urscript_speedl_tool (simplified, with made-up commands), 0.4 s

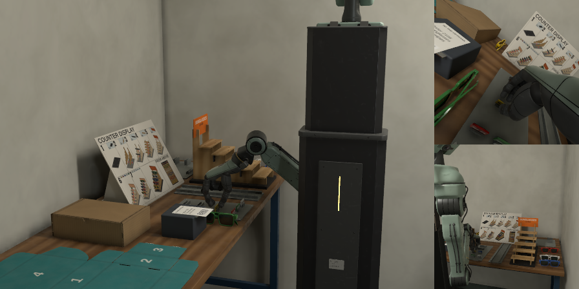R -9 615 1874, -7 100 3, -95 -8 32, 14, tips 19 39 148, 31 72 150, 8 73 150, -13 48 79. Base. Camera 656, 0 21 98, 100 1 0

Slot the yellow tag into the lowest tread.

speedl(in_tool([0.000, -0.003, 0.019, 0.00, 0.00, 0.00]), a=5)
rq_move(223)
set_thumb([0.000, 0.000, 0.000])
set_index([0.000, -0.002, 0.001])
set_middle([0.000, -0.003, -0.001])
set_ring([0.000, 0.000, 0.000])
set_base([0.000, 0.000, 0.000])
